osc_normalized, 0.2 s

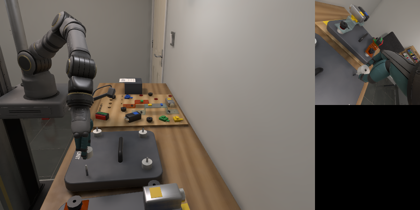R 364 -495 112, 0 0 -100, 1 -100 0, 14, tips 13 20 104, 12 56 105, 6 37 53. Base. Camera 478 -911 424, 14 90 -40, 99 -14 5

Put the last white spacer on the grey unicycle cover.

[-0.001, -0.005, -0.001, 0.000, 0.000, 0.000, 0.99, -0.009, 0.004, 0.002, 0.000, 0.000, 0.000, 0.000, 0.006, -0.005, 0.000, 0.000, 0.000]
